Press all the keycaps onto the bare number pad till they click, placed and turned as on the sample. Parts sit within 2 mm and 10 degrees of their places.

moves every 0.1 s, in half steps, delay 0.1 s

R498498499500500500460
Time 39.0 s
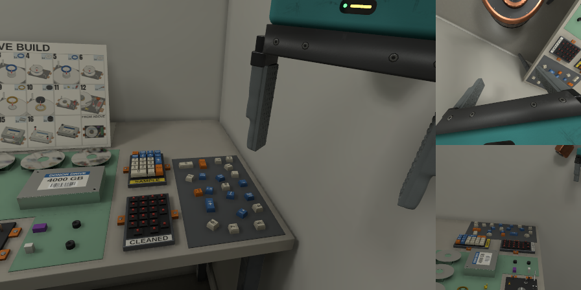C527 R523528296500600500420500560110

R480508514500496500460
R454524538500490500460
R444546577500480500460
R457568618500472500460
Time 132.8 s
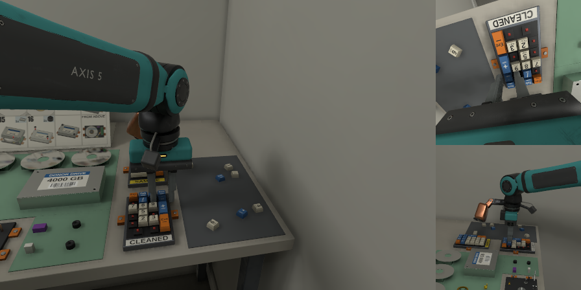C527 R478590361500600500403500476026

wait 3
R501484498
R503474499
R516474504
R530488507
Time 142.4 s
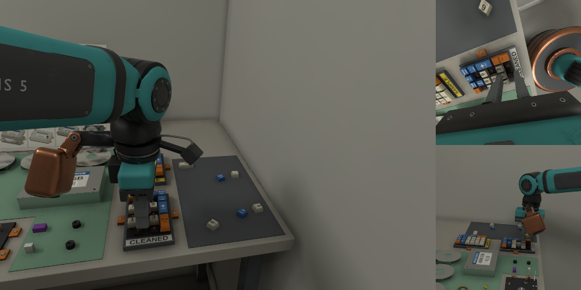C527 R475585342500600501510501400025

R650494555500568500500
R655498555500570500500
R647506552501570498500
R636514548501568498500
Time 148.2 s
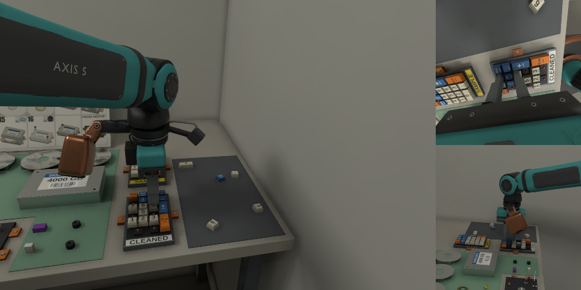C527 R473587360500600500524500403025

R490506526
R494516515
R497520503
R499522497
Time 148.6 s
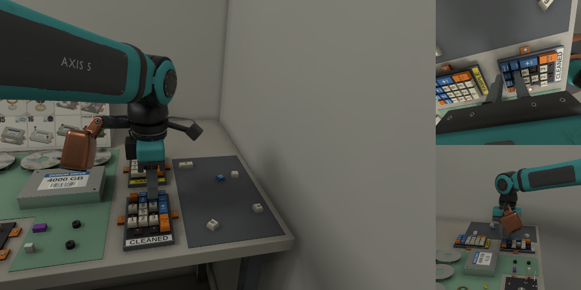C527 R472588364500600500524500403025

R499524497
hold
hold
R499502497
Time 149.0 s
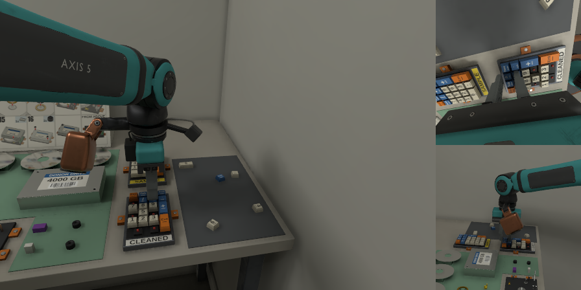C527 R472588364501600499524499403024

R504484501502504501500
R524474515502526501500
R550468533502552501500
R576476554502574501500
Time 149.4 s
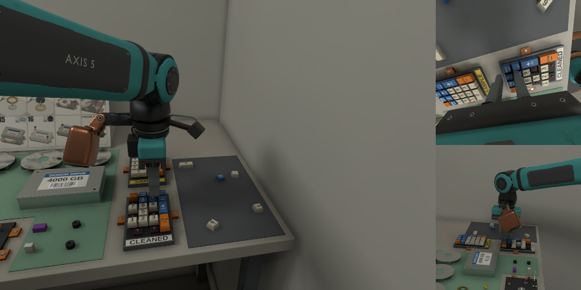C527 R474586366500600500516500401025

R595488567502586501500
R605494575502590501500
R608498576500590500500
R605504575501590498500
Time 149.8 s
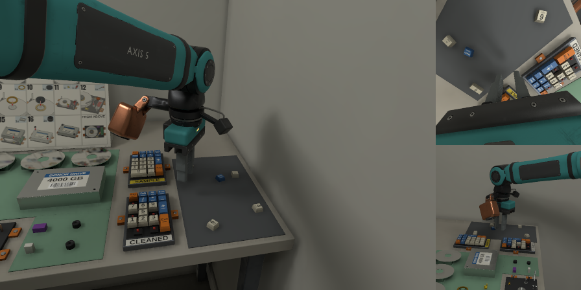C527 R488584376499600500473500404025

R597514567501588498500
R575526551501578498500
R551534534501564498500
R527536519501540498500
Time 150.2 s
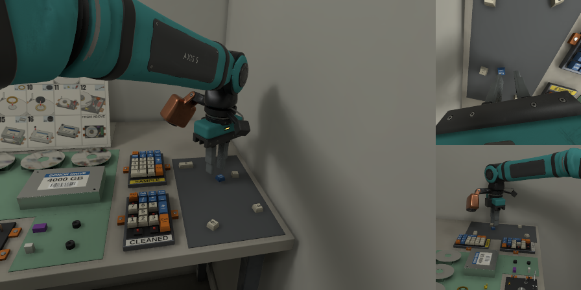C527 R506587389499600499425499434025

R511534506
R502526501
R499518497
hold
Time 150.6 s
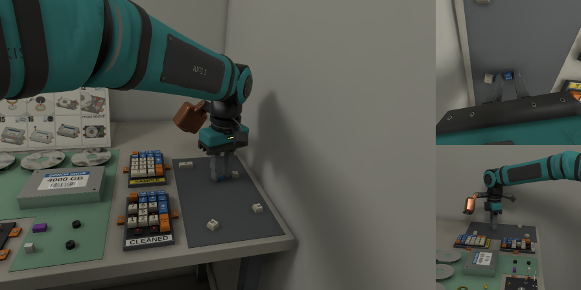C527 R508593390500600500417500445025

hold
hold
hold
R501498498502500501475
hold
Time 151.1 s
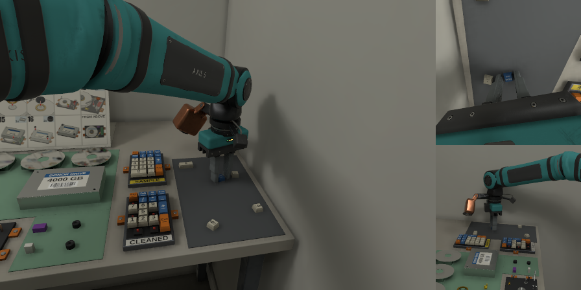C527 R508594391500600500417500444025

hold
hold
R499488497
R499472497
R483454487500504500500
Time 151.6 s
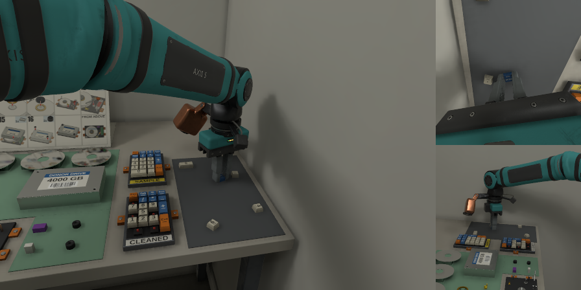C527 R508594391500600500417500444016

R455440466500512500500
R420446441500518500500
R392464418500522500500
R375484405500524500500
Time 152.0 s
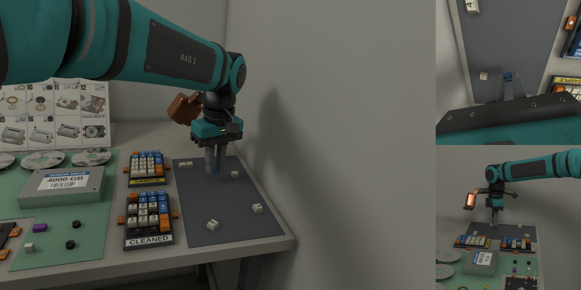C527 R502586386500600500414500449016

R368496400500526500500
R370498401499526502500
R377498406499526502500
R396502419499524502500
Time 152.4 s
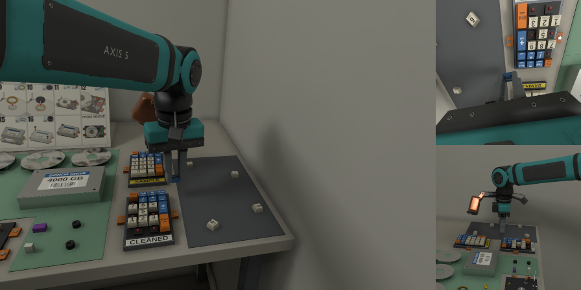C527 R480584370501600500407501462016

R422510439499520502500
R452518463499514502500
R476520483499508502500
R492516493
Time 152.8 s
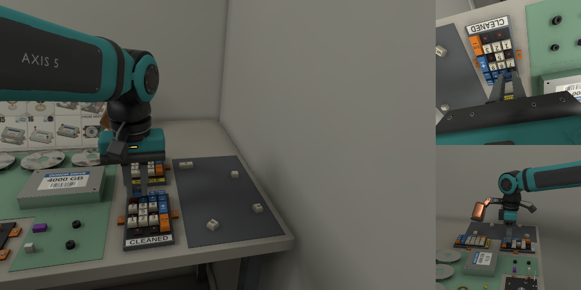C527 R465586358500600500403500474016

R497510497
R499506497
hold
hold
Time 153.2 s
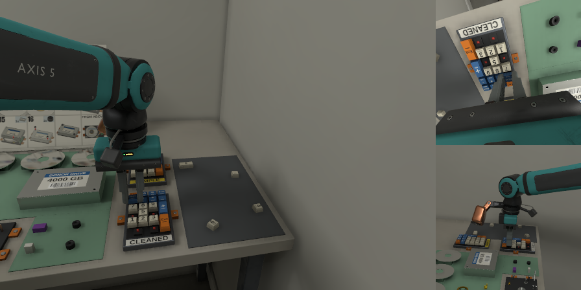C527 R464588358500600500403500476016

R501500498500500500510
R501500498500500500509
hold
hold
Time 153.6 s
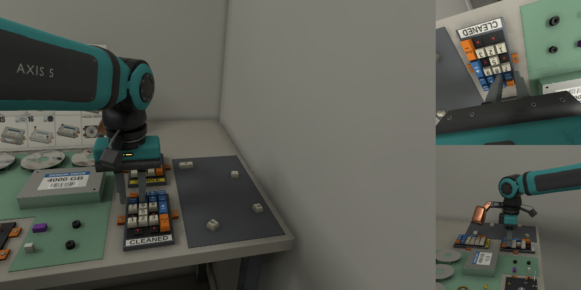C527 R464588358500600500403500476025

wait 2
R501492498
R497484497
R483484494
R469492491
R471506492
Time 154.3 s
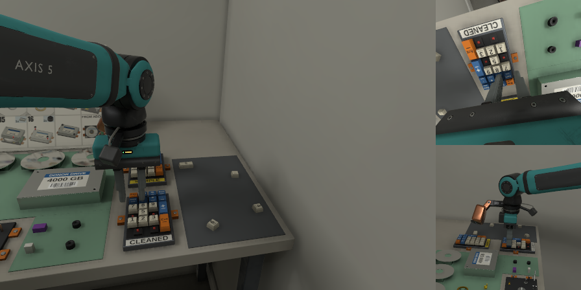C527 R463587358500600500403500476025

R483516494
R495524496
R499526497
R501526498
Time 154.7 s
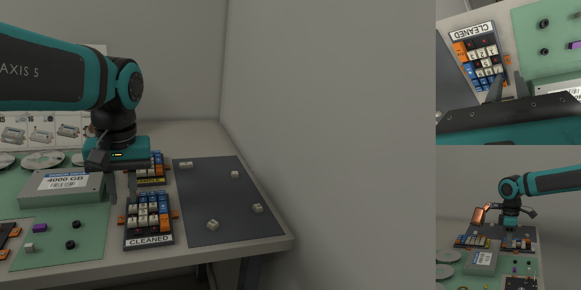C527 R459588357500600500403500476025

R501522498
R499504497
R499486497
R499482497
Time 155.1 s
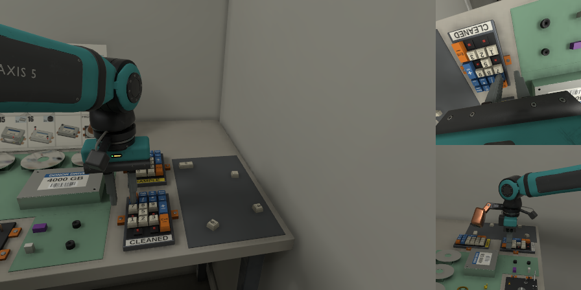C527 R459588357501600500403501476025

hold
hold
hold
hold
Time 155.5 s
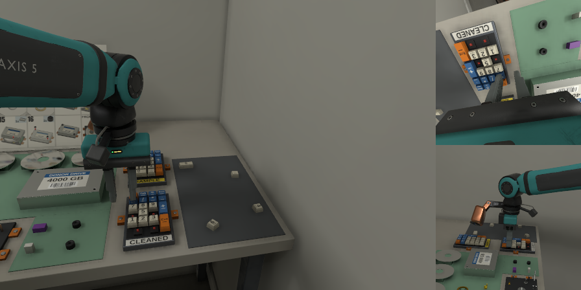C527 R459586357500600500403500476025

R517488530500500500519
R536480564500498500500
R558482602
R570490624500496500500
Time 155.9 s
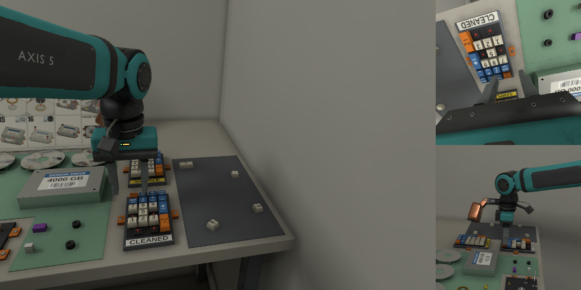C527 R463585363500600500403500475044

R576496635
R577498639503496499500
R574498634
R568500621503496499500
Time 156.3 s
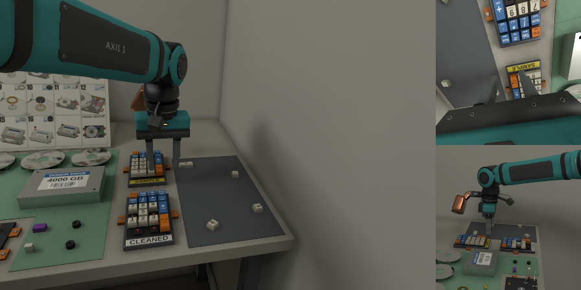C527 R474584384500600500404500474044

R554506592
R536518564
R520536533500498500500
R509552512
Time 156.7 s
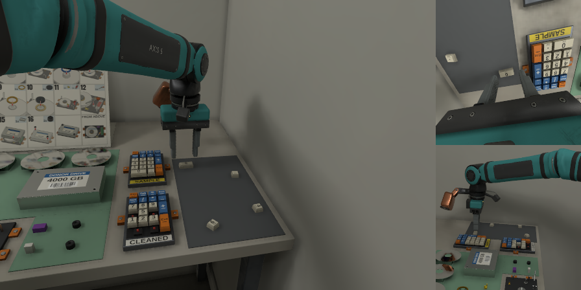C527 R485586402500600500404500472044

R504548501
R501530498
hold
hold
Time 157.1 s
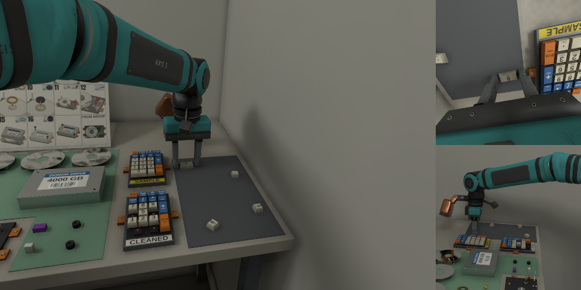C527 R485594404500600500404500471044

hold
R499498497500500500460
R499498497500500500460
R501498498500500500460
hold
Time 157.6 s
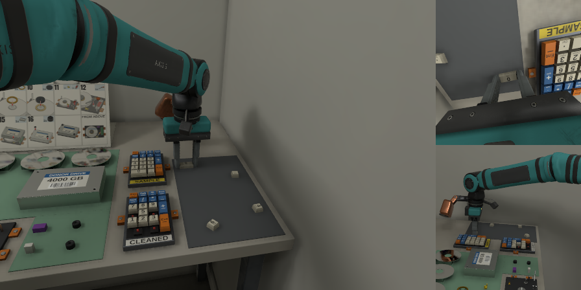C527 R485594404500600500404500471036

R501494498
R501482498
R499464491
R492446463
R484440428500502500500
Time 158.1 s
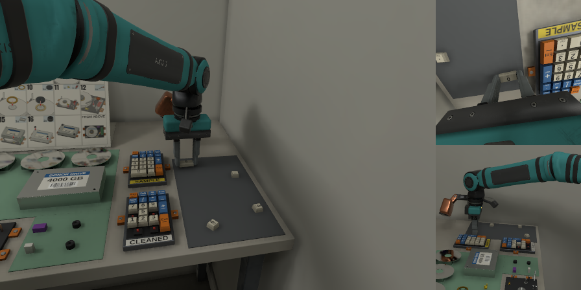C527 R485592404500600500404500471035

R475454389
R469474365500504500500
R465492351
R465498346500504500500
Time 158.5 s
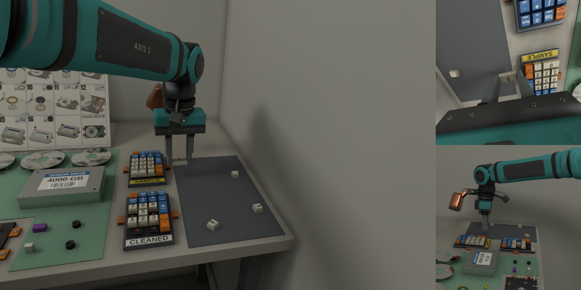C527 R482584388500600500404500472035

R465498345
R465498346
R465498353500502500500
R468500367
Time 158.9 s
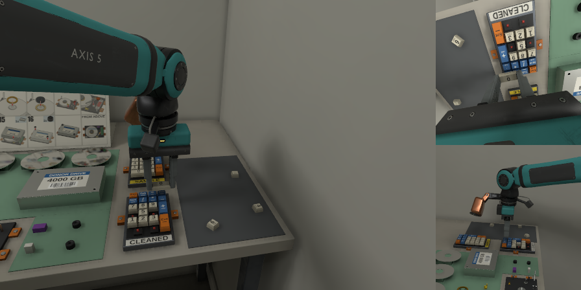C527 R476584362500600501403500474035

R475506395500504500500
R485514426
R491522460
R496526482
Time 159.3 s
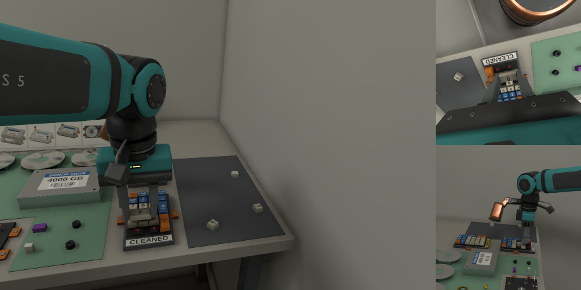C527 R471585342500600501403501476035

R498522495
R499516497
R498508499
R500502500500500500500
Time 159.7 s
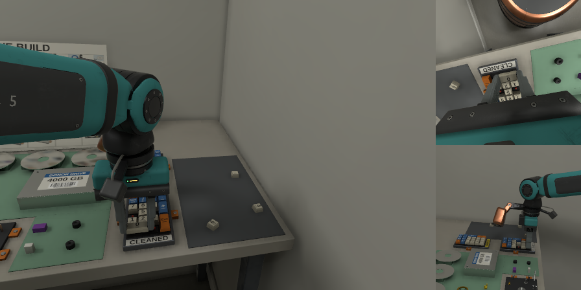C527 R470590340500600500403500476035

hold
hold
R498500499500500500510
R498500499500500500509
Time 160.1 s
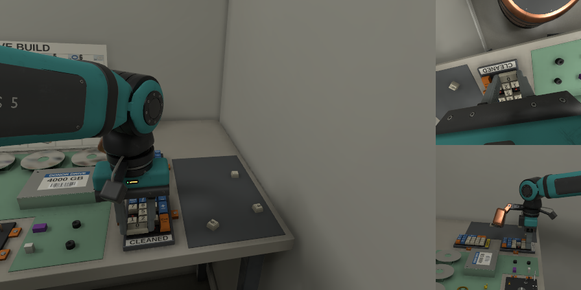C527 R471590340500600500403500476035

hold
hold
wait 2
R500486500
R496474499
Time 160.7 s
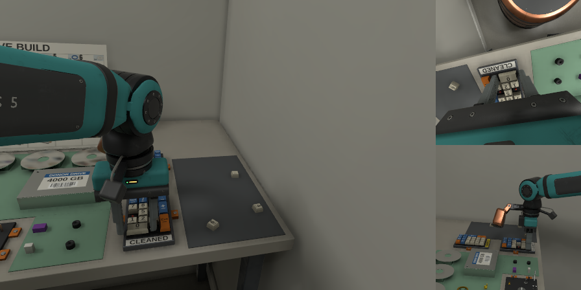C527 R470590340501600500403500476044

R475474493
R452486485
R457504484
R474516490
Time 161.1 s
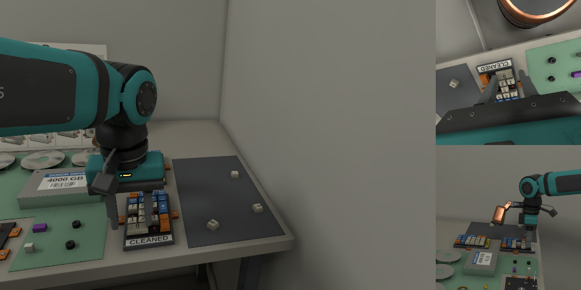C527 R468587340500600500403500476044

R492524497
R498526499
R498524499
R498522499
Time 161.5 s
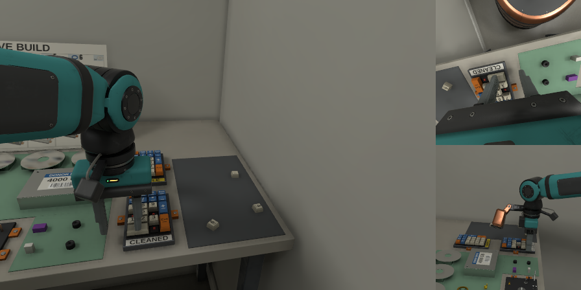C527 R464588338501600500403501476044

R498504499
R498486499
R498482499
hold
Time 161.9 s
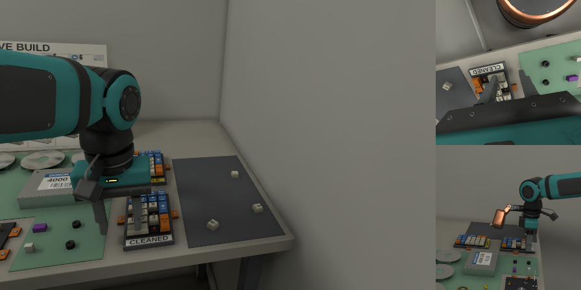C527 R464588338502600500403502476044

hold
R499494497
hold
hold
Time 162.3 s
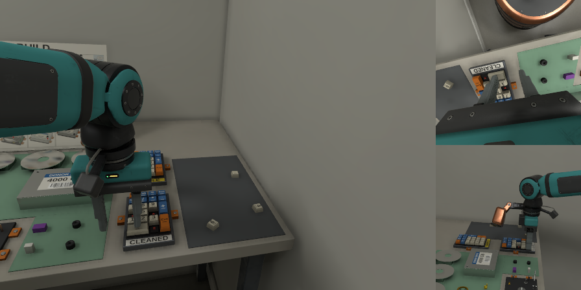C527 R464587338500600500403500476044

hold
R535490509500482500481
R574482519500464500500
R621484531500448500500
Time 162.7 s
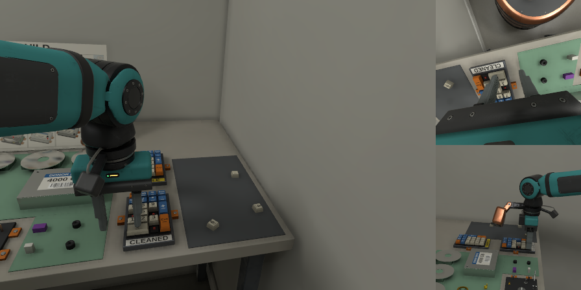C527 R465586338500600500403500474043

R644490538500440500500
R652496539500438500500
R644502538501438498500
R615520529501446498500
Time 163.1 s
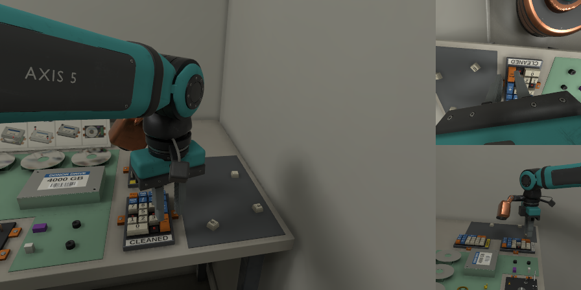C527 R487584345499600500417500444025

R580540519501456498500
R543548510499472497500
R518544502
R503530499
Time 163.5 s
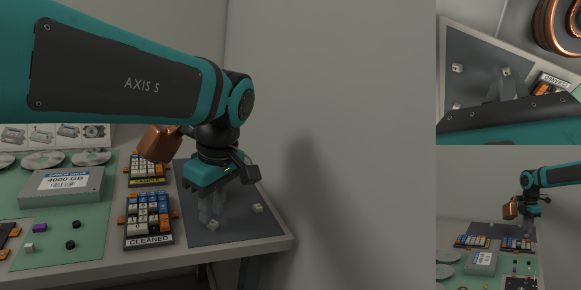C527 R503588349499600501435500424025

R499518497
hold
hold
hold
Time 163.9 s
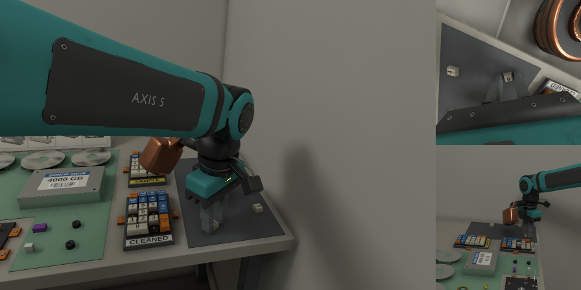C527 R504594349500600500438500422025

R498498499500500500475
hold
hold
hold
R501496498
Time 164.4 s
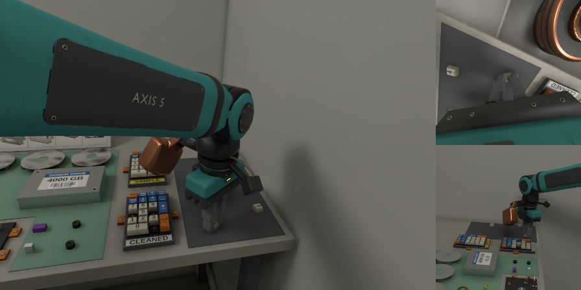C527 R504594349500600500438500422016

R501482498
R494464498500504500500
R461448501500524500500
R422442503500550500500
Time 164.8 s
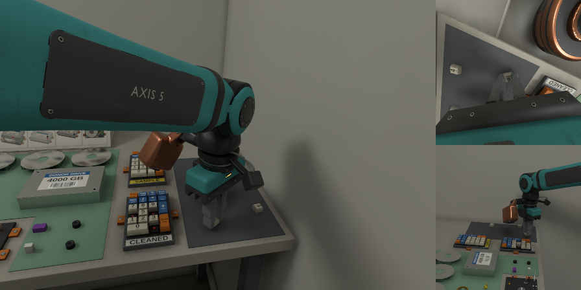C527 R504591349500600500437500423016

R377456504502572501500
R355476506502580501500
R373498504502574501500
R409514503501562503500
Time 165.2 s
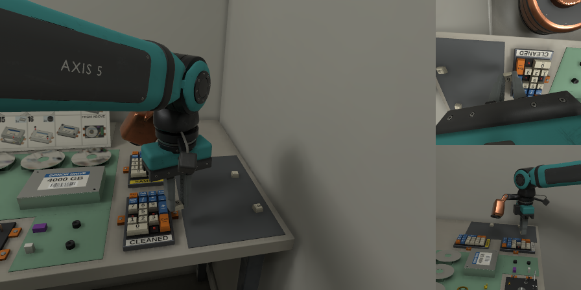C527 R484584350501600500411501455016

R453520500501540503500
R481520499
R494514500
R498508499
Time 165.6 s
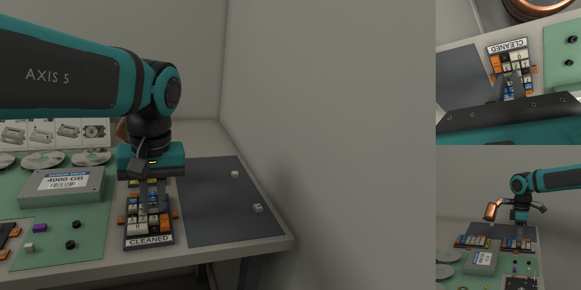C527 R475587351500600500403500476016

hold
hold
hold
R499500497500500500510
R499500497500500500509
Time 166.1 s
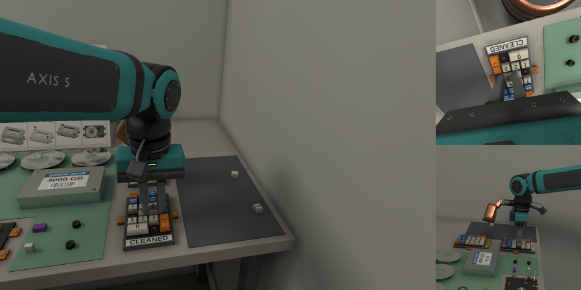C527 R475588351500600500403500476016

hold
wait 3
R501492498
R503486499
R516486504
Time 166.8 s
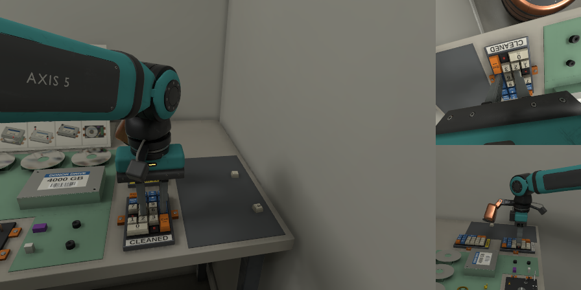C527 R475588351500600500403500476025

R528492506
R528504506
R516514502
R504522500
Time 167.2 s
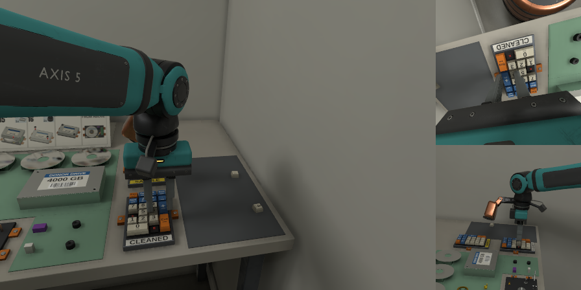C527 R479587352500600500403500476025

R499526497
R499526497
R499522497
R499504497
